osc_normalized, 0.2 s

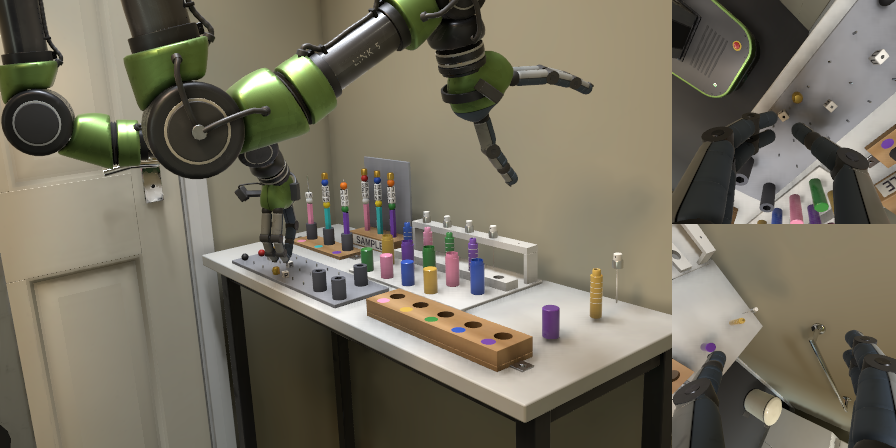R 578 -349 300, 78 -24 -58, 47 -39 79, 126, tips 0 -75 146, 12 74 147, -12 74 147. L 458 159 59, 0 0 -100, 84 55 0, 16, tips 0 17 146, 12 -16 147, -12 -16 147. Base. Camera -174 -952 416, 55 80 -24, 81 -58 -7

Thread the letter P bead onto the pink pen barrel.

[0.000, 0.000, 0.000, 0.000, 0.000, 0.000, -1.00, 0.000, 0.000, 0.000, 0.000, 0.000, 0.000, 0.000, 0.000, 0.000, 0.005, 0.007, -0.086, 0.000, 0.000, -0.098, 0.74, 0.000, 0.000, 0.000, 0.000, 0.000, 0.000, 0.000, 0.000, 0.000, 0.000, 0.000, 0.000]
